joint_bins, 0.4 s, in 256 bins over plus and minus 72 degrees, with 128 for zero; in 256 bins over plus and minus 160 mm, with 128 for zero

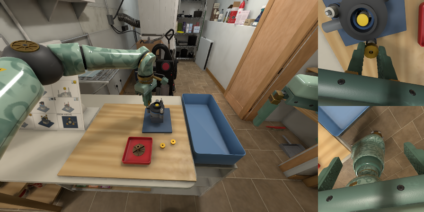R joints 138 62 -100 122 -106 124 -143, 382 -267 285, 0 0 -100, -32 -95 0, 110. L joints 118 22 -113 74 -99 95 -90, 589 141 152, 1 1 -100, -94 34 -1, 22. Torso joints 269. Camera 178 14 493, 75 12 -65, 16 -99 0

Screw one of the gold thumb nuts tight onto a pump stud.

128 128 128 128 128 128 128 255 128 128 128 128 128 128 127 79 128
